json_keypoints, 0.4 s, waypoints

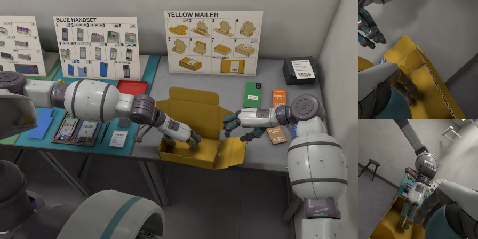R 587 -305 146, -1 42 -91, -2 91 42, 36, tips 21 30 153, 30 86 155, 6 86 154. L 576 -98 24, 18 0 -98, -6 100 -1, 58, tips 21 -19 153, 30 -97 154, 6 -98 155. Base. Camera 22 -358 986, 55 25 -79, 29 -95 -10
{"right": {"points": [588.0, -355.0, 255.0, 587.3, -330.3, 134.3, 585.9, -279.6, 157.5], "thumb": [21.1, 29.6, 152.7], "index": [29.7, 85.8, 154.8], "middle": [6.1, 85.9, 154.3]}, "left": {"points": [554.8, -97.6, 142.1, 573.6, -59.2, 23.4, 578.6, -136.8, 24.6], "thumb": [21.4, -19.3, 152.9], "index": [29.9, -97.2, 154.0], "middle": [5.6, -97.6, 154.9]}, "base": [0.0, 0.0, 0.000]}

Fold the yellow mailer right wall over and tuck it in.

{"right": {"points": [594.9, -423.1, 222.1, 593.5, -376.8, 107.9, 592.4, -331.1, 140.2], "thumb": [21.2, 29.3, 152.6], "index": [29.7, 85.4, 154.8], "middle": [6.1, 85.6, 154.3]}, "left": {"points": [555.3, -98.1, 129.6, 573.4, -55.2, 11.5, 579.0, -137.9, 11.4], "thumb": [23.4, -17.4, 153.3], "index": [30.9, -103.6, 154.8], "middle": [5.6, -97.7, 154.8]}, "base": [0.1, 0.0, 0.000]}
